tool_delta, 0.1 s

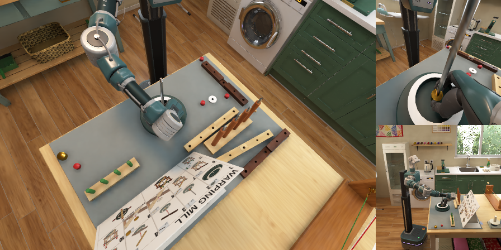R -43 680 369, -36 91 23, 54 0 84, 24, tips 15 27 124, 24 65 125, 6 66 125, -10 40 63, -21 39 57. Base. Camera 726, 8 91 41, 100 -9 0

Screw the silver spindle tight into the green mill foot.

R500500499494500514485t502521494i499491497m500490496r500500497l501500498
